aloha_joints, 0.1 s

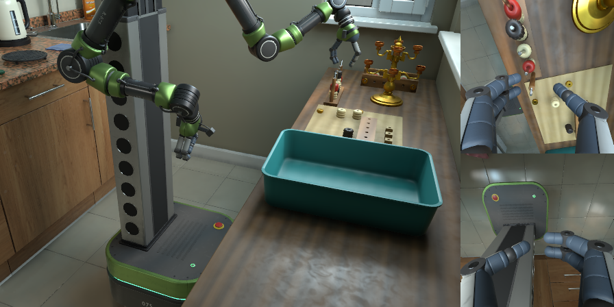R joints -4 -46 130 40 -91 91, 141 -146 743, -13 -1 -99, 6 -100 1, 19, tips 0 -19 130, 12 18 131, -12 17 130. L joints 40 28 96 34 -98 134, 540 533 945, 0 0 -100, 95 -32 0, 51, tips 0 35 146, 12 -34 147, -12 -34 146. Torso joints 583. Base. Camera 680 -1215 1376, -30 83 -46, 94 35 3
[0.705, 0.484, 1.674, 0.589, -1.714, 2.336, 0.41, 0.000, 0.035, 0.146, 0.012, -0.034, 0.147, -0.012, -0.034, 0.146, -0.071, -0.800, 2.268, 0.694, -1.583, 1.594, 0.15, 0.000, -0.019, 0.130, 0.012, 0.018, 0.131, -0.012, 0.017, 0.130, 0.583, 0.000, 0.000, 0.000]

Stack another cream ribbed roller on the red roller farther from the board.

[0.586, 0.429, 1.767, 0.560, -1.715, 2.411, 0.41, 0.000, 0.035, 0.146, 0.012, -0.033, 0.147, -0.012, -0.034, 0.146, -0.071, -0.801, 2.269, 0.694, -1.583, 1.594, 0.15, 0.000, -0.019, 0.130, 0.012, 0.018, 0.130, -0.012, 0.018, 0.130, 0.583, 0.000, 0.000, 0.000]
